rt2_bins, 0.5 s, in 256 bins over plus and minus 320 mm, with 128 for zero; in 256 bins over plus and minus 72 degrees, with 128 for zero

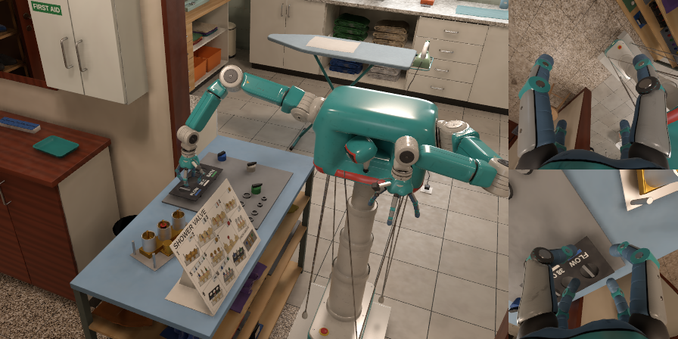R 210 -703 142, 0 -1 -100, 15 -99 1, 62, tips 0 -38 123, 38 0 123, 0 38 123, -38 0 123. L 395 141 390, 0 0 -100, 0 -100 0, 126, tips 0 73 123, 73 0 123, 0 -73 123, -73 0 123. Base. Camera 1715 188 1348, -77 -31 -55, -38 92 2

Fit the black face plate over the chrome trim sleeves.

0 116 126 128 127 128 115 129 128 128 128 128 128 128 128 128 128 128 128 128 128 128 128 128 128 128 0 128 128 128 128 128 128 128 128 128 128 128 128 128 128 128
